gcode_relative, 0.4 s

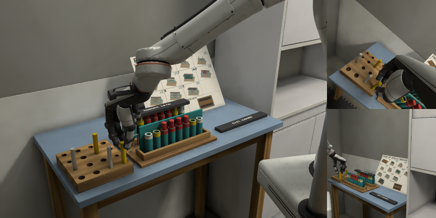R 298 569 911, 0 0 -100, 87 49 0, 19, tips 22 46 176, 34 87 178, 9 87 178, -14 57 93, -30 56 84. Base. Camera -548 593 1357, 91 -16 -38, -18 -98 -1

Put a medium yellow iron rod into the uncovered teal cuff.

G91 G1 X0.3 Y-0.2 Z-1.6 A0.0 B0.0 C0.0 S13.4
M100 (thumb) -0.1 3.2 0.0
M100 (index) 0.0 -5.1 0.0
M100 (middle) 0.0 -3.8 -0.1
